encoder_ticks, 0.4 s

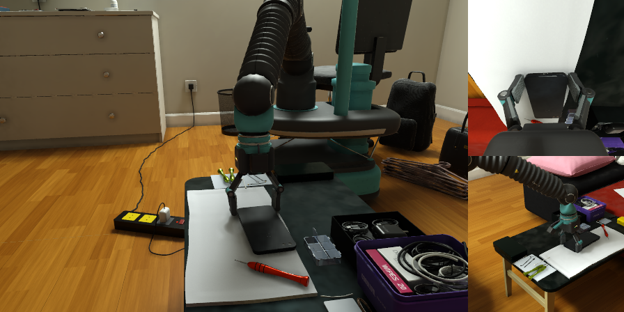R joints -66 62 62 2 52 -29, 356 683 16, 0 8 -100, -100 -6 0, 77. Torso joints 81. Camera 478 1311 350, -12 -94 -32, -99 13 -2
1297,2756,2750,2075,2640,1722,77,81

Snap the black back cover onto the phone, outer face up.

1296,2757,2749,2072,2642,1724,92,81
